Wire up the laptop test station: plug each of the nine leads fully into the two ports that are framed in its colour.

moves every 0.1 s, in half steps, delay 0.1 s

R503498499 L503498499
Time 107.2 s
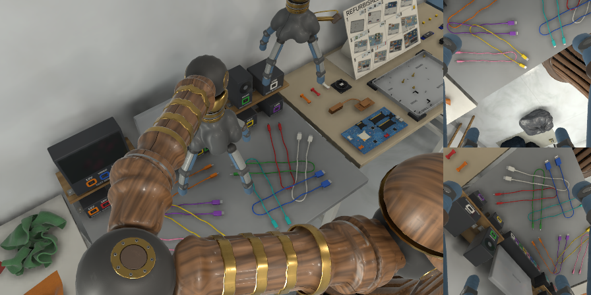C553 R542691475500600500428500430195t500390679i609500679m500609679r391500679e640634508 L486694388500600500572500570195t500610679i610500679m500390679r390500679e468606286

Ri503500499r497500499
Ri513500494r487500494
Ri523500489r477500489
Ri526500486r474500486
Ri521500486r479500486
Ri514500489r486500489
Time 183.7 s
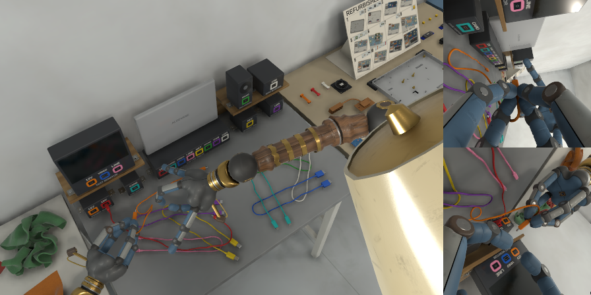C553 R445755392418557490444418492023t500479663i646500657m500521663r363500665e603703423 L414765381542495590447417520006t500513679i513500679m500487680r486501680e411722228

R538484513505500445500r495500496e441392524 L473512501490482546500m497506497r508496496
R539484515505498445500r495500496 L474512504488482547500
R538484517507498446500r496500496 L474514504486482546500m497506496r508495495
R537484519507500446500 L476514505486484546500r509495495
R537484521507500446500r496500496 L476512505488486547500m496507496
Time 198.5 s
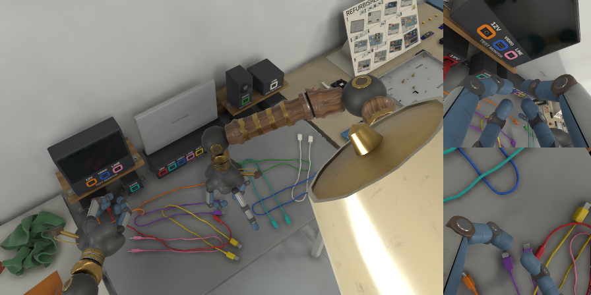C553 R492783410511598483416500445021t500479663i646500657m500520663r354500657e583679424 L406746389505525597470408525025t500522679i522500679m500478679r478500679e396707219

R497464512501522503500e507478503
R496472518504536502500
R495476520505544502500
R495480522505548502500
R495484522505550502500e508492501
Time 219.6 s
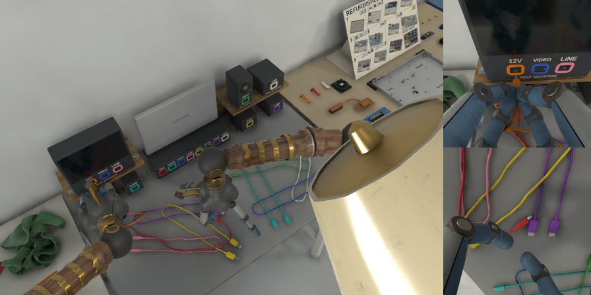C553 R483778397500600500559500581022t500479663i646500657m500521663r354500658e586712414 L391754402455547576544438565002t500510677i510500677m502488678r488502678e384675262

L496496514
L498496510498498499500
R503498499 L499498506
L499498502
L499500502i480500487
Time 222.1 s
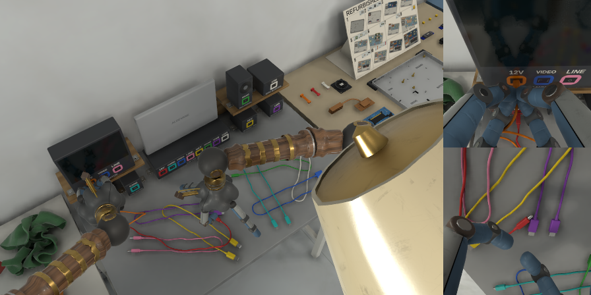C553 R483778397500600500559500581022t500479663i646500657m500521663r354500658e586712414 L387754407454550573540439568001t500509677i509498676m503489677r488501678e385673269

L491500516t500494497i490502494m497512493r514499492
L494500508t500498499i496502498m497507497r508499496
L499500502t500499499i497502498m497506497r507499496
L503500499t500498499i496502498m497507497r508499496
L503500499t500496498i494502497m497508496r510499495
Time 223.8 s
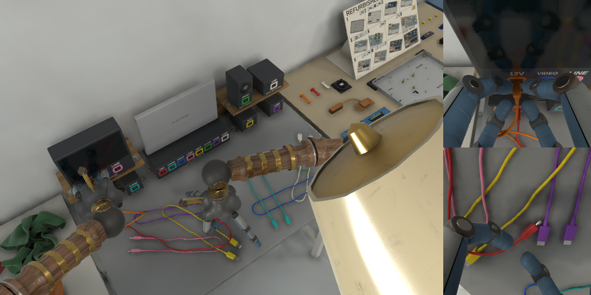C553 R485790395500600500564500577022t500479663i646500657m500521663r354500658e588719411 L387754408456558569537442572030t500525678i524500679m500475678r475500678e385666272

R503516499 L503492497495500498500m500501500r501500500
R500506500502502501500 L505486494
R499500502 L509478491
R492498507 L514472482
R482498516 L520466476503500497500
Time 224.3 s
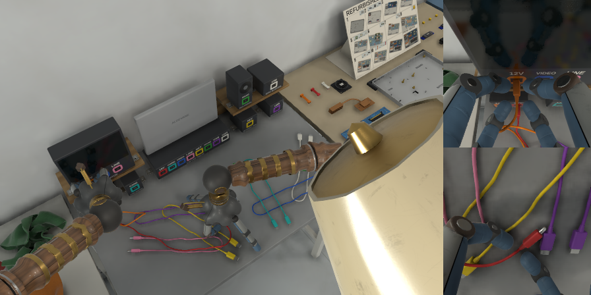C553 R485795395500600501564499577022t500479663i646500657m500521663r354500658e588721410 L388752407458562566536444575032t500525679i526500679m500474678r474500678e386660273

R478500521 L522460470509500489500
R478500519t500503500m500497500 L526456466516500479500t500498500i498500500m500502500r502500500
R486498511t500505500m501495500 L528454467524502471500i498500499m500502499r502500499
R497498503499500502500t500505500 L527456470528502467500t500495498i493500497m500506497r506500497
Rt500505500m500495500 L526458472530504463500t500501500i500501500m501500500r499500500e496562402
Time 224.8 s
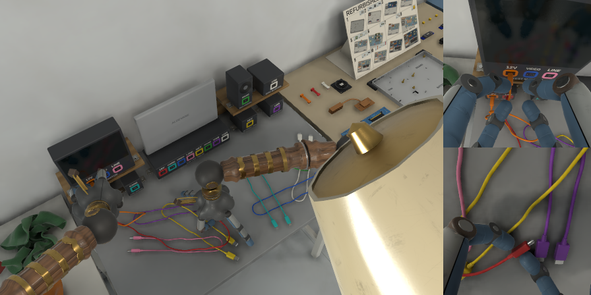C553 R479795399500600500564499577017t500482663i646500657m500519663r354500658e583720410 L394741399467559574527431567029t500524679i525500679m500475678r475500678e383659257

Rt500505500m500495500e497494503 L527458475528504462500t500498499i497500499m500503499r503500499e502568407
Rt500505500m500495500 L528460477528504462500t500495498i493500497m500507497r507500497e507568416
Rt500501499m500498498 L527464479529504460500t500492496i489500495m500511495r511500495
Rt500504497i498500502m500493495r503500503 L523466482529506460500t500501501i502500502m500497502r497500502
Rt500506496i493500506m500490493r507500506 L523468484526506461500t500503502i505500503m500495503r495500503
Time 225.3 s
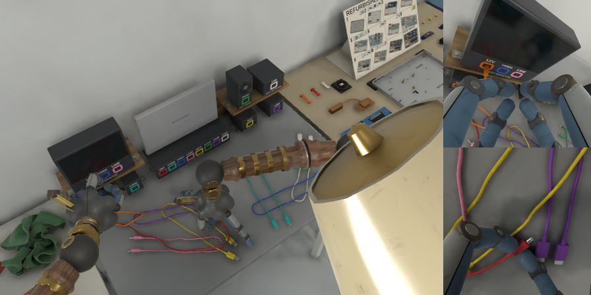C553 R479795399500600500564500577007t500488664i646500657m500515664r354500658e583719410 L402729393488545588499411545015t500518676i516500675m500484675r483500675e385676232

R505492502t500507495i490500508m500489493r507500506 L519474487525506465500t500500501i500500501m500499501r499500501
R506484505i491500507r508500506 L517480488520506470500t500502501i502500501m500498501r498500501
R505480504i492500506r508500506 L515482491514506478500t500498499i496500498m500504498r504500498
R503476499i492500506r508500506 L512484492511504485500t500503502i504500502m500497502r497500502
R503472499t500506496i492500505r508500505 L509490495
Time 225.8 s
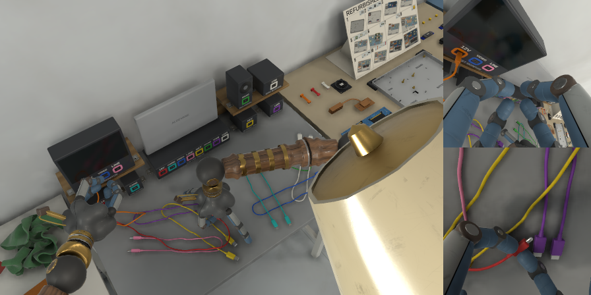C553 R480792400500600500564500577006t500488663i635500666m500514663r364500666e584718411 L407722390504528596473408528020t500520677i519500677m500481677r480500677e389689220

R503468499i492500505r508500505 L505496498501500498500
R503460499r507500504e493480510
R503456499i494500503r508500504e492476512
R502464501
R503476499i496500502r506500503
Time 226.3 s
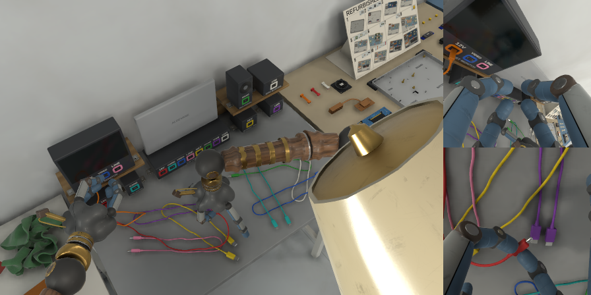C553 R480782400500600500564500577006t500488663i623500674m500513663r377500674e584714414 L407721389505525597470408526024t500522679i522500679m500478678r478500678e390691218

R503488499i495500502r506500503
hold
hold
R503498499i497500501
R503494499t500508495i499500500m500488492 L504500500
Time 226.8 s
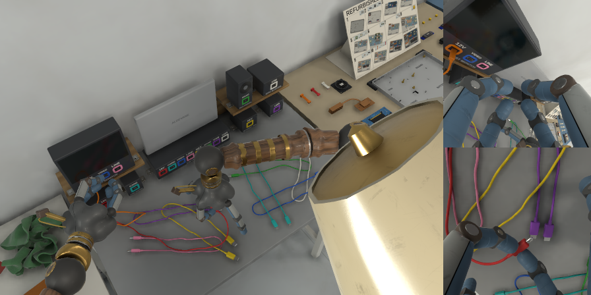C553 R480780400500600500564500577006t500488663i618500676m500513663r384500677e584713414 L407721389505525597470408526024t500522679i522500679m500478678r478500678e390691218

R502478501t500511491m500483487r499500499 L515512500502500495500
R501460503499502502500t500512491m500482486 L527526503506500487500
R500450504491506511500r500500499e517492506 L538542504509502480500
R499448508480512520500i500500501r501500500 L548554506512502473500
R500456511474516528500 L561564510515502467500
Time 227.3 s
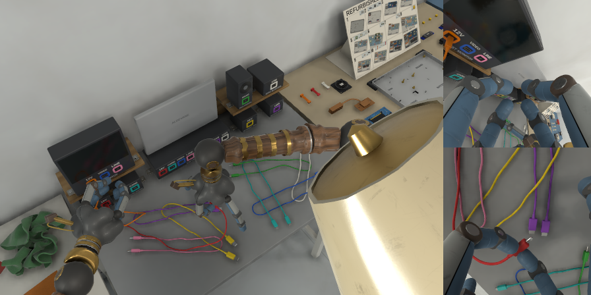C553 R479772400496600497566504575005t500489662i616500676m501513663r384500676e586711415 L412727390508521597461411522024t500522679i522500679m500478678r478500678e394702218

R500464511474520534500 L571572512514504465500
R499470513474520539500e572558467 L576574512514504465500
R497474512474520539500e567562458 L578572513513504466500
R495480511476520539500e561570448 L579570514513506466500
R493484510477518542500e554576439 L581564515513506466500
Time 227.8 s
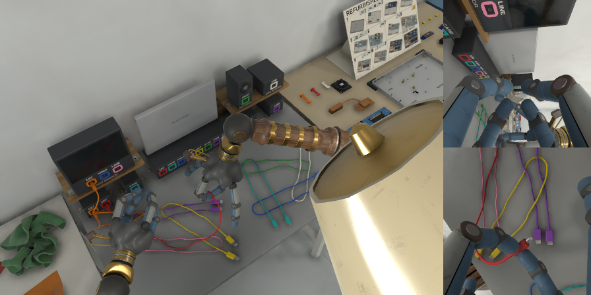C553 R477762403460588476570547555005t500489662i616500677m501513663r384500676e607728405 L433748394516502599432427512024t500522679i522500679m500478678r478500678e416739221

R492486512478518543500e545580428 L580554516510506474500
R491486511482520545500e536582420 L574540516506506481500
R490490508484518545500 L560524514
R488494508485518544500 L545508512502500496500
R484498506487518544500 L524500504
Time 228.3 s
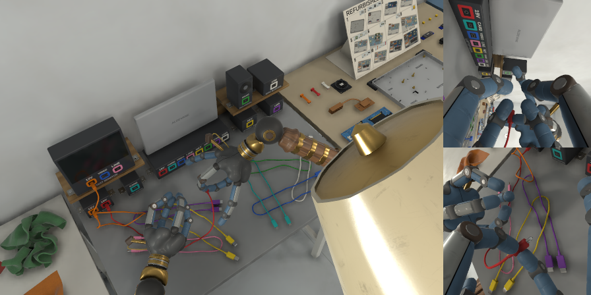C553 R473757406424558472550581532005t500489662i616500677m501513663r384500676e616751382 L453759399519491598420441510024t500522679i522500679m500478678r478500678e430753227

R483500503490516546500m499481485
R481500503492516542500e480562399
R478500501493514534500 L503498499499502502500
R473502497496508523500 L513496506500508500500
R471504496500504511500 L522494510502514501500
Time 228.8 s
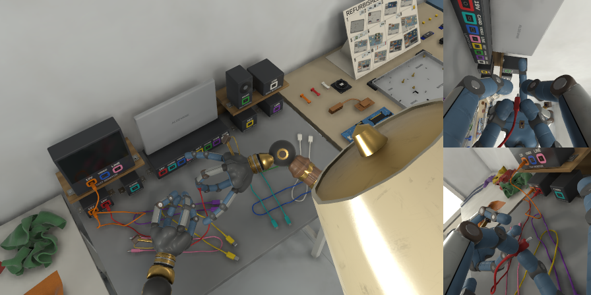C553 R466756408405524480520596519005t500489662i616500677m501513663r384500676e611766358 L455759399520491598420441511024t500522679i522500679m500478678r478500678e428752229

R482502496500502504500 L525496509502510501500
L524494506
R503498497 L521494503
L515494500
hold
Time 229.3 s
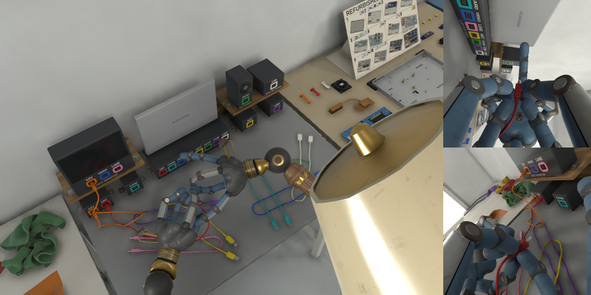C553 R463757408404521481517597518005t500489662i616500677m501513663r384500676e609766357 L460758402526490596421441515024t500522679i522500679m500478678r478500678e426751232

Lr499500501
hold
R501498498 L502498501
hold
Lr498500501
L503500499504502502500
L502502501510508502500e472480523
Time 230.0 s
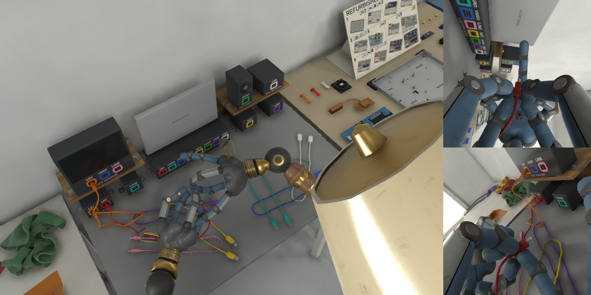C553 R463757408404521481517597518005t500489662i616500677m501513663r384500676e610766357 L461758402526490596421441515024t500522679i522500679m500478678r479500678e427752232

L501502503514512502500
L500502504517512501500r497500501
L501502503514508502500
L503500499506504501500
Lr499499501
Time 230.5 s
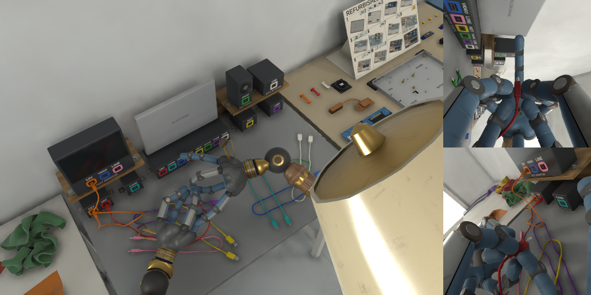C553 R463757408404521481517597518005t500489662i616500677m501513663r384500676e609766357 L461758403534479592423437514024t500522679i522500679m500478678r477500679e421747238

hold
Lt500494500i495500501m500505501r506500500
Li490500500m500510500r512500499
Lt500494500i494500500m500505500r507500499
Lt500494499i493500499m500507499r508500498
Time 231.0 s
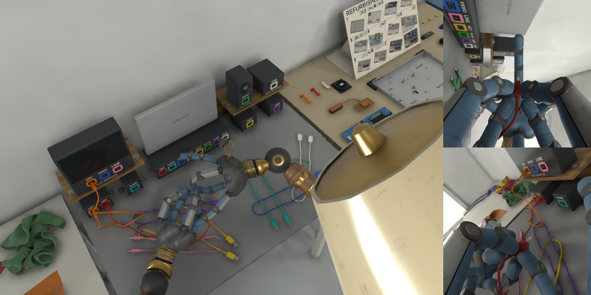C553 R463757408404521481517597518005t500489662i616500677m501513663r384500676e609766357 L461758402535479591423437514017t500518679i519500680m500482680r479500680e421747238

L500498500t500496498i495500497m500506497r507500496
Lt500491495i487500493m500514493r515500492
Lt500487492i479500487m500523486r524500486
Lt500484490i476500484m499526482r528500482
Lt500486491m499525483r526499483
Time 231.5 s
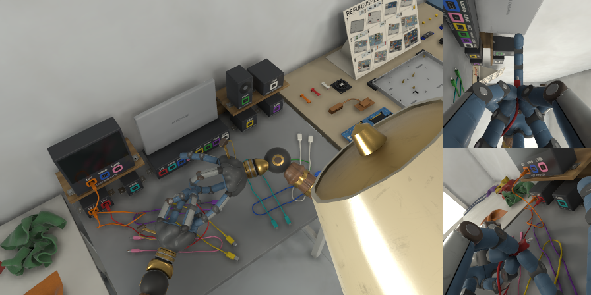C553 R463757408404521481517597518005t500489663i616500677m501513663r384500676e609766357 L461758402535478591423437514003t500510677i510500677m501488678r486501678e420747238

hold
hold
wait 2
L503498499
hold
L504498500
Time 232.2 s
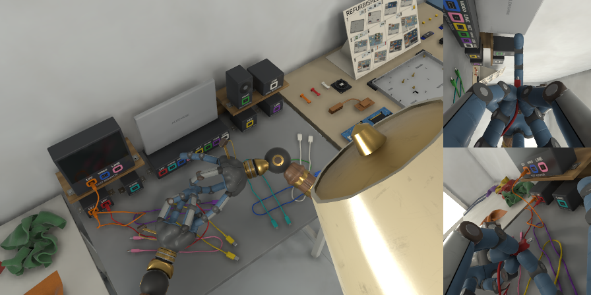C553 R463757408404521481517597518005t500489663i616500677m501513663r384500676e609766357 L462758402535479591423437514001t500509676i510500677m502488678r488501678e421747238

hold
hold
Rt500505496m499490493
Rt500500499m500499500 L503498499
Rt500499500m500501500
Rt500499500m500501500
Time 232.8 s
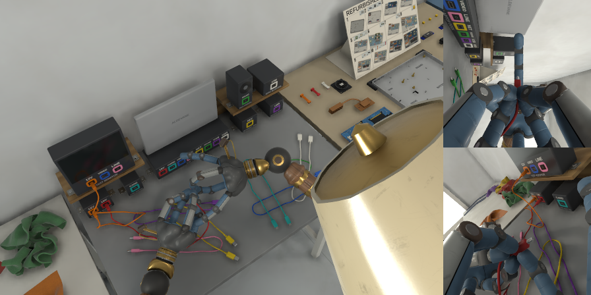C553 R463757408404521481517597518007t500488663i616500677m501514664r384500676e609766357 L462758402534479591423437514001t500509676i510500677m502489678r488501678e421747238

Rt500498500m500502499
Rt500497500i502500499m500502499r498500499
Rt500491500i513500493m500507499r487500494
Rt500490500i517500490r483500491
Rt500493500i517500490m499504500r480500488
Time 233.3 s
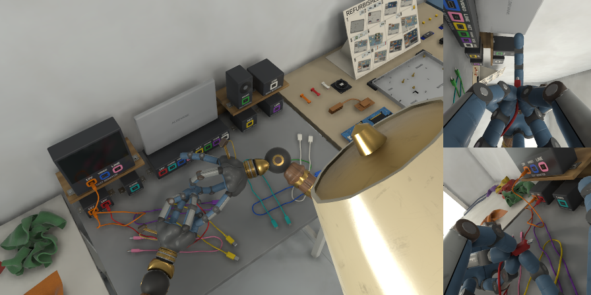C553 R463757408404521481517597518015t500484663i620500676m501518663r381500675e609766357 L462758402534479591423437514001t500509676i510500677m502489678r488501678e421747238

Rt500499500i515500489r483500488
Ri513500490r488500491
Rt500502500i505500495r492500494
Ri508500493
Ri504500496r498500498
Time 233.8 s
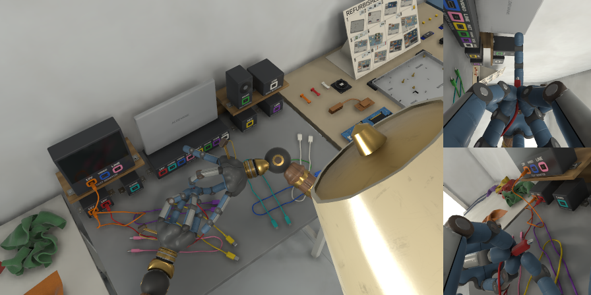C553 R463757408404521481517597518024t500478663i641500662m500522663r356500660e609766357 L462758402534479591423437514001t500509676i510500677m502489678r488501678e421747238

hold
Rr499500499
Ri501500499r496500496
R507496499
R519494502
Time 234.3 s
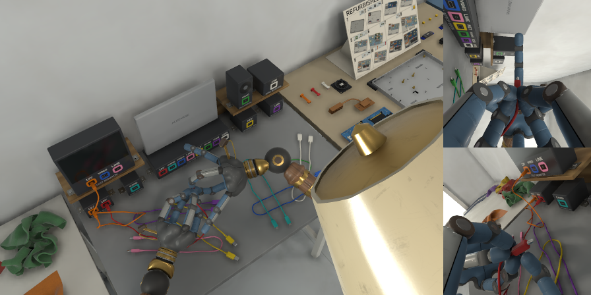C553 R463757408404521481517597518023t500479663i645500658m500522663r357500660e610766357 L462758402534479591423437514001t500509676i510500677m502489678r488501678e421747238

R530494507500498500500r497500497 L498500499498498504500
R536494512501496498500r497500497 L490504502498496510500
R539494520501490492500e528476545 L485508504494492517500
R542494528502482481500e536450591 L486510507490486526500
R540496533505474474500t500501499m500498499r497500497e523432615 L490510508487484534500
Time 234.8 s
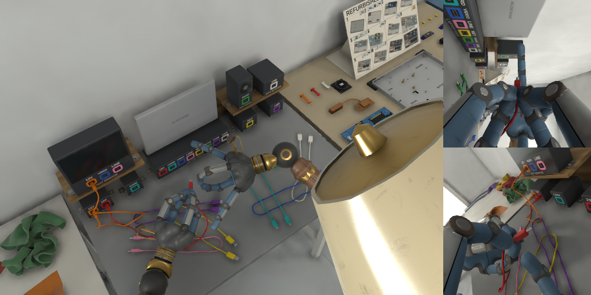C553 R470755410405523478519596519023t500479663i646500657m500522663r358500661e613765359 L460759403533483593428432513001t500509676i510500677m502489678r488501678e421747237

R533498534509468471500t500504497i496500504m500494496r499500499e504422622 L493508510485482537500
R528498535511464470500t500501499i500500501m500498499r496500497 L493510510484480541500
R526498534514464469500t500504498i495500504m500494496r499500499 L493512510484482541500
R526500536518464469500t500506496i494500505m500491494r503500502 L491512511483482543500
R525502537520464470500t500498502i503500497m500502502r497500497 L489514515483482543500
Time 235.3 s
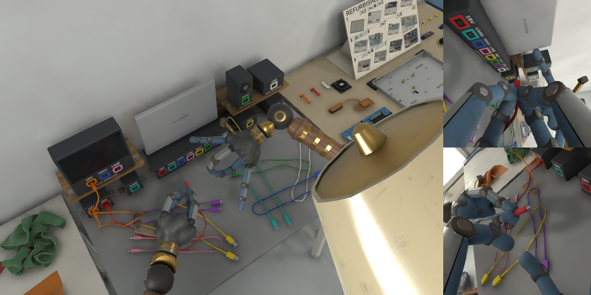C553 R481757421429553454537584539014t500483660i641500662m500516659r357500661e614738396 L456764407517509598457411515001t500509676i510500677m502489678r488501678e428753235

R525502537521464472500i505500496m500506505 L491516516483484543500e527522528
R525504537522466475500 L492516518483484543500
R525506537524466476500i505500496 L492516518483484543500
R523508537526464477500i504500496 L492518518481484542500
R521508536529464480500e455426541 L491518520481484542500
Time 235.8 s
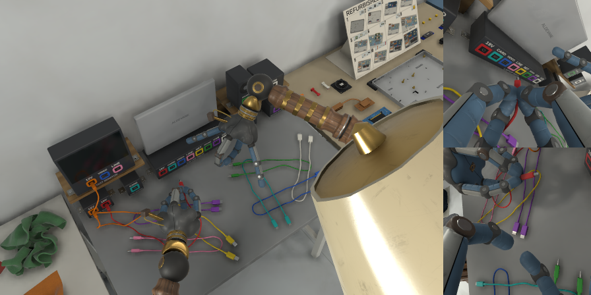C553 R489759432462577449537563568021t500480663i643500660m500520663r354500658e602716413 L452770412494528596493404527001t500509676i510500677m502488678r488501678e434758244

R521510536530464483500i503500497 L493520521480486544500e522512558
R521510536532464483500i505500496 L493520521480486544500
R520512533533464486500 L492520523481486542500
R517514530532464488500i503500497 L492520523481486542500
R518516528533464491500 L489522524478486543500
